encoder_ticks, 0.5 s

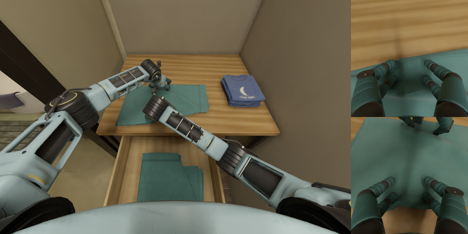R joints 35 -5 -56 90 2 -89 136, 509 91 189, 56 12 -82, 21 -98 0, 58, tips 19 -37 131, 19 37 131, -19 36 131, -19 -37 131. L joints 73 15 -82 55 -125 56 -53, 701 83 190, 54 -10 -84, -18 -98 0, 57, tips 19 37 131, 19 -36 132, -19 -37 131, -19 37 131. Torso joints 646. Base. Head 0 55. Camera 126 1 692, 57 0 -82, 0 -100 0
2452,1994,1407,3071,2069,1039,3599,58,19,-37,131,19,37,131,-19,36,131,-19,-37,131,2879,2214,1120,2674,625,2681,1441,57,19,37,131,19,-36,132,-19,-37,131,-19,37,131,646,0,0,2048,2048,2674

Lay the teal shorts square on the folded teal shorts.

2449,1995,1405,3068,2067,1045,3600,59,19,-37,131,19,37,131,-19,37,131,-19,-37,131,2876,2213,1119,2673,623,2678,1442,57,19,37,131,19,-37,132,-19,-37,131,-19,37,131,646,0,0,2048,2048,2674
